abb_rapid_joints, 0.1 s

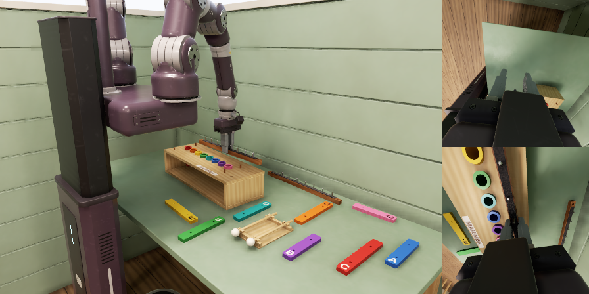R joints -27 23 70 65 -1 22 -62, 382 -27 910, 2 0 -100, 100 -1 2, 15. L joints 72 16 31 122 -1 10 15, 141 445 1015, 0 0 -100, 100 -6 0, 37. Torso joints 842. Base. Camera -427 -946 1298, 62 73 -30, 76 -65 0
T_ROB_R: MoveAbsJ [-26.7,22.8,69.8,64.6,-0.8,21.9,-61.8], vmax, fine, tool0;
T_ROB_R: g_MoveTo 15.0;
T_ROB_L: MoveAbsJ [72.4,16.4,30.9,122.4,-0.9,10.2,14.8], vmax, fine, tool0;
T_ROB_L: g_MoveTo 37.4;
Set_torso [841.9];
Set_base [0.0,0.0,0.0];

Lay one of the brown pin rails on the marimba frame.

T_ROB_R: MoveAbsJ [-34.8,17.5,71.5,69.7,0.6,20.6,-55.4], vmax, fine, tool0;
T_ROB_R: g_MoveTo 0.2;
T_ROB_L: MoveAbsJ [72.4,16.4,30.9,122.5,-0.6,10.1,14.5], vmax, fine, tool0;
Set_base [0.0,-0.1,0.0];
